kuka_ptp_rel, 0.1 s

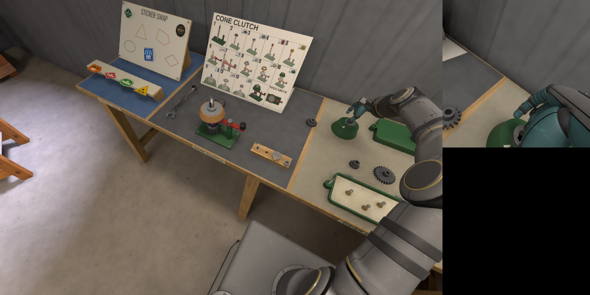R joints 16 46 20 67 8 37 -9, 660 37 923, -6 30 -95, 100 6 -5, 34, tips 12 7 105, 13 71 105, 6 36 62. Torso joints 500. Base. Camera 1 194 1459, 48 28 -83, 50 -87 0

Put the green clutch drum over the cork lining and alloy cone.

PTP_REL {A1 0.42, A2 1.26, A3 -0.17, A4 -1.59, A5 0.00, A6 -0.45, A7 -0.53}
GRIP(34.1)
